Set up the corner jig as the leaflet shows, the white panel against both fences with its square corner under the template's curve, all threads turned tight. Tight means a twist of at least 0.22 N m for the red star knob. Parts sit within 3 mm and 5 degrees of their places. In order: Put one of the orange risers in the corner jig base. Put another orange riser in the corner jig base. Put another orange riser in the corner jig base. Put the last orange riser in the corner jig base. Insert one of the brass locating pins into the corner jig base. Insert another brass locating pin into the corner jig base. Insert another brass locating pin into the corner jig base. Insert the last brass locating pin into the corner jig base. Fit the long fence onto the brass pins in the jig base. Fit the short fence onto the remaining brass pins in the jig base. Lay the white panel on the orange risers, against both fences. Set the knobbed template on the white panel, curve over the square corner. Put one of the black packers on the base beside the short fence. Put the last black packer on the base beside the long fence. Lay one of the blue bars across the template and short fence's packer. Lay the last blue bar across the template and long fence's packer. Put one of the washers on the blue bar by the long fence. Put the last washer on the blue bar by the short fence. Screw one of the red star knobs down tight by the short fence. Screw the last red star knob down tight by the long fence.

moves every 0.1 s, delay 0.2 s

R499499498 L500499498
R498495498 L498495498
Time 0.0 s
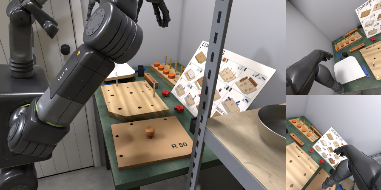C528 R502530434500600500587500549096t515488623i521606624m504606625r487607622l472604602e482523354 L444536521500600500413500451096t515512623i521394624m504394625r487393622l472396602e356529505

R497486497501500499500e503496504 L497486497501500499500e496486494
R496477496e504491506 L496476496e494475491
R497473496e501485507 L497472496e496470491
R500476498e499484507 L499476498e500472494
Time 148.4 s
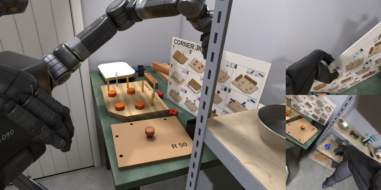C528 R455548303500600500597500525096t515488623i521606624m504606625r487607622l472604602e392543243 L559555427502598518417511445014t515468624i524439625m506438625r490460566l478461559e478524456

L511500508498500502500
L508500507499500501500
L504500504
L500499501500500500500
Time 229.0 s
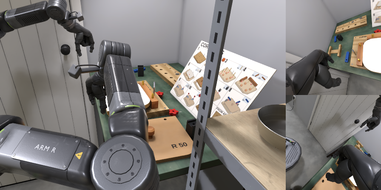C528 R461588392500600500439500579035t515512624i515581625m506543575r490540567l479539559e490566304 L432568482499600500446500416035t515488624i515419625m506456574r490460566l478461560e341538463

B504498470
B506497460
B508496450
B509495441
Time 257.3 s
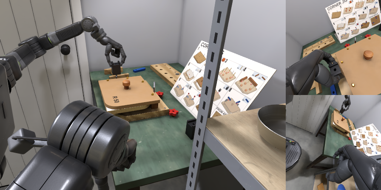C528 R480588320500600500506500600035t515512624i515581625m506543575r490540567l479539559e445567233 L466586490507596474405499470034t515480624i523431626m506431625r490457556l480462554e366567492

L499504499
L500504500
L500504500
L499504500
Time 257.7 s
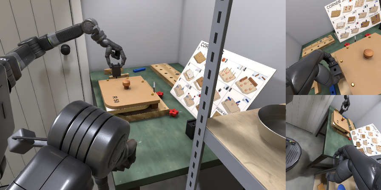C528 R480588320500600500506500600035t515512624i515581625m506543575r490540567l479539559e445567233 L466588490507596474405499470034t515480624i523431626m506431625r490457556l480462554e365567492

L499504499
L500504499
L500504500
L500504500
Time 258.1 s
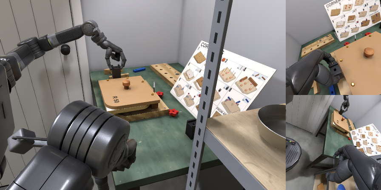C528 R480588320500600500506500600035t515512624i515581625m506543575r490540567l479539559e445567233 L466591490507596474405499470034t515480624i523431626m506431625r490457556l480462554e364567492

L499505499
L499505499
L500504499
L500504499
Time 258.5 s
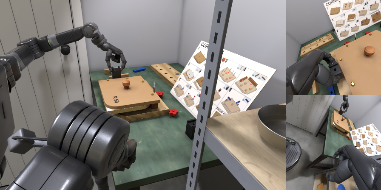C528 R480588320500600500506500600035t515512624i515581625m506543575r490540567l479539559e445567233 L466593490507596474405499470034t515480624i523431626m506431625r490457556l480462554e364568492

L500504499
L499504500
L499504500
L500504500
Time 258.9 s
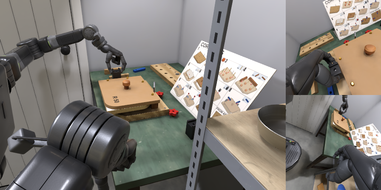C528 R480588320500600500506500600035t515512624i515581625m506543575r490540567l479539559e445567233 L466595490507596474405499470034t515480624i523431626m506431625r490457556l480462554e363568492

L500504500
L500504499
L499504499
L499504500
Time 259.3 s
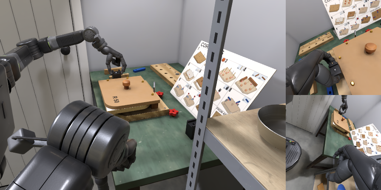C528 R480588320500600500506500600035t515512624i515581625m506543575r490540567l479539559e445567233 L466598490507596474405499470034t515480624i523431626m506431625r490457556l480462554e363568492

L500504500
L500504499
L500504499
L499505500
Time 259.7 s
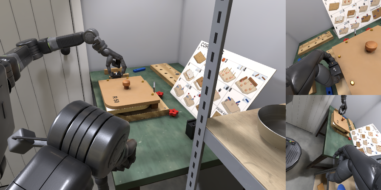C528 R480588320500600500506500600035t515512624i515581625m506543575r490540567l479539559e445567233 L466600490508596474405499470034t515480624i523431626m506431625r490457556l480462554e362569492

L499505500
L500504499
L500504499
L500504499
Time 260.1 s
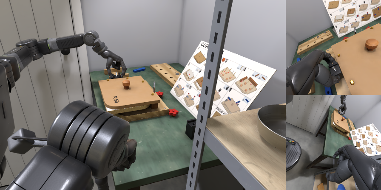C528 R480588320500600500506500600035t515512624i515581625m506543575r490540567l479539559e445567233 L466602491507596474405499470034t515480624i523431626m506431625r490457556l480462554e362569492

L499503500
hold
hold
Lt502479495i499511497m500509497l500500501
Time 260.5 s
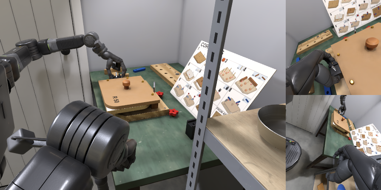C528 R480588319500600500506500600035t515512624i515581625m506543575r490540567l479539559e445566233 L466604490508596474405500470034t515480624i523431626m506431625r490457556l480462554e362569492

L500501500t501493499i500504499m500503499
Lt500501500i500499500m500499500l501500500
Lt500501500i500499500m500499500l501500500
Lt500501500i500498500m500498500
L499497499t500502500i500498500m500498500
L499485499t500505500i500493500m500494500r500501501l500500501
L500471499t500509500i500488500m500489500r500500503l500500502
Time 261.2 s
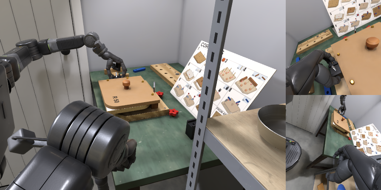C528 R480588320500600500506500600035t515512624i515581625m506543575r490540567l479539559e445567233 L466604491507596474405499470039t515483624i524429626m506429625r490457556l480462554e362569492

L502459497t500508500i500487500m500488500r500501504l500499504e510492502
L506453493501503499500i500492500
L515458481503508497500t500501500m500496500r500503504l500499503
L524469470504513496500r500502504
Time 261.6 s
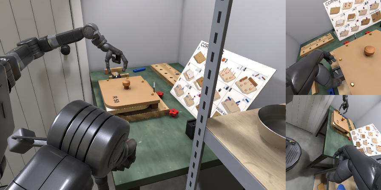C528 R480588320500600500506500600035t515512624i515581625m506543575r490540567l479539559e445566233 L467591490508596474404500471060t515492625i524416626m506417625r490458560l479462557e364568492

L531482463504516494500
L533493461504517494500r500500502l500500501
L534498459505517494500r500500502e530498498
L533499460505517493500e532495496
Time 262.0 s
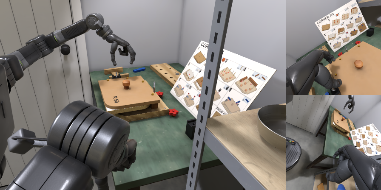C528 R480588320500600500506500600035t515512624i515581625m506543575r490540567l479539559e445566233 L477580477510597477401508490062t515492625i524415626m506415625r490460564l479461559e375565492

L533499460505517493500
L533499460505517493500
L532500460505517493500
L533499460505518493500
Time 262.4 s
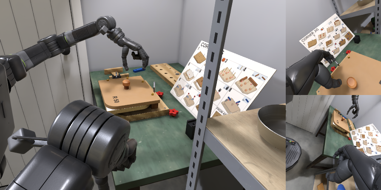C528 R480588320500600500506500600035t515512624i515581625m506543575r490540567l479539559e445566233 L492580460513597482403517517062t515492625i524415626m506415625r490460566l478461560e389564491

L532499461505517494500
L532499461504517493500e538499483
L532498460504517493500
L532498461505517493500
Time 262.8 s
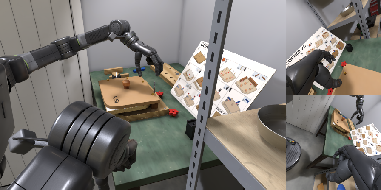C528 R480588320500600500506500600035t515512624i515581625m506543575r490540567l479539559e445566233 L507580442518597485413523543062t515492625i524415626m506415625r490460566l478461560e406565485

L532499461505517493500
L532500461505517493500
L532500461505517493500
L532500461505517493500e537497461
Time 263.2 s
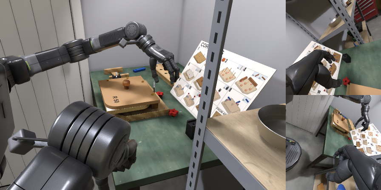C528 R480588319500600500506500600035t515512624i515581625m506543575r490540567l479539559e445566233 L521580425524596486430527566062t515492625i524415626m506415625r490460566l478461560e423565474

L532503462505517493500e536496456
L532508462505517493500
L527521467504515494500
L521533474503512495500
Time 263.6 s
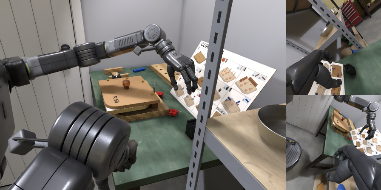C528 R480588319500600500506500600035t515512624i515581625m506543575r490540567l479539559e445566233 L536581408529595486452527583062t515492625i524415626m506415625r490460566l478461560e439564457

L512539486502507497500
L504537496
L500530501
L498520501500500499500
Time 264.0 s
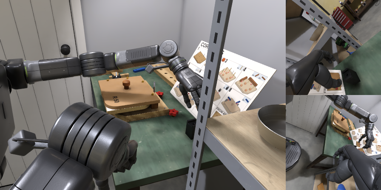C528 R480588319500600500506500600035t515512624i515581625m506543575r490540567l479539559e445566233 L544596398532594485467526591062t515492625i524415626m506415625r490460566l478461560e449569440

L498511501
hold
hold
hold
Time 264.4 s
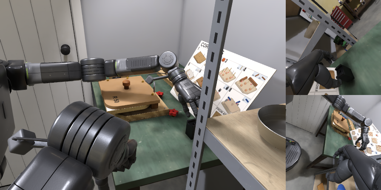C528 R480588319500600500506500600035t515512624i515581625m506543575r490540567l479539559e445566233 L544604398533593485467526591062t515492625i524415626m506415625r490460566l478461560e448575441

hold
hold
L498498501
L498498502
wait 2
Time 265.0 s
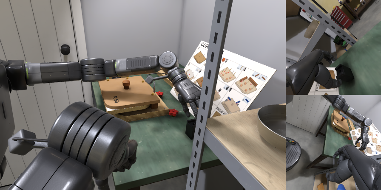C528 R480588319500600500506500600035t515512624i515581625m506543575r490540567l479539559e445566233 L544604398533593485467526591062t515492625i524415626m506415625r490460566l478461560e448575441

hold
L499507500t500495500i500504500m500505500
L500514500
L500517500i500504500m500505500
L500514501t500496500i500504500m500505500e500504499
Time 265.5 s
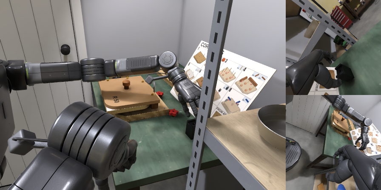C528 R480588319500600500506500600035t515512624i515581625m506543575r490540567l479539559e445566233 L544605398533593485467526591060t515491625i524415626m506416625r490460566l478461560e448576441

L499508501t500496500i500505500m500505500e500501500
L498501501t500496500i500505500m500505500e500500499
L498498500t500496500i500506500m500505500
Lt500496500i500506500m500505500
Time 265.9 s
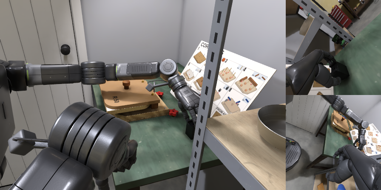C528 R480588319500600500506500600035t515512624i515581625m506543575r490540567l479539559e445567233 L545611398532593485467526591048t515485625i524421626m506423625r490460566l478461560e448578440

Lt500496500i500506500m500505500
Lt500501500i500506500m501500500
Lt500496499i500503499m500502499
Lt501485497i499506498m500506498r500499498l501499498
